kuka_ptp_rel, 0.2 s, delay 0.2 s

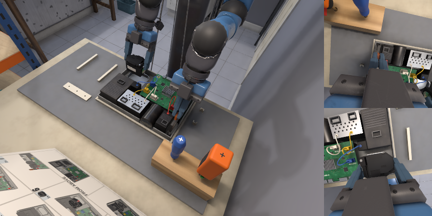R joints -29 -6 117 -13 -96 36, 424 -79 116, 34 -7 -94, -17 -98 1, 77. L joints -8 15 95 1 -90 -2, 591 140 132, 34 -6 -94, -18 -98 0, 6. Torso joints 804. Camera 888 158 564, -55 -13 -82, -35 93 9

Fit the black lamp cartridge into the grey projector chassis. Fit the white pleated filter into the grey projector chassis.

R: PTP_REL {A1 -0.16, A2 -0.22, A3 -1.16, A4 -0.07, A5 1.37, A6 0.46}
R: GRIP(67.5)
L: PTP_REL {A1 -0.02, A2 -0.14, A3 0.35, A4 -0.02, A5 -0.14, A6 0.02}
L: GRIP(0.2)
